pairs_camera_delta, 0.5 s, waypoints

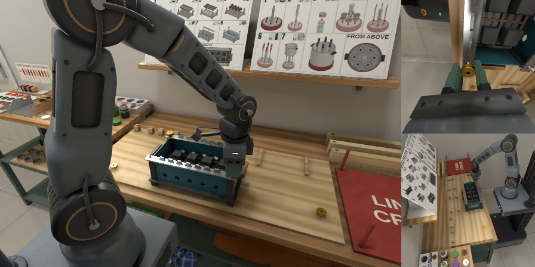R 89 96 610, 3 85 52, 9 -53 85, 27. Base. Camera 560, -3 -85 -52

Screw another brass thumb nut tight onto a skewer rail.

position x=+0 y=+9 z=+6 rotation rx=-0.1 ry=+0.0 rz=+0.1 grip=-11 | base forward=+0 left=+0 turn_left=+0.0
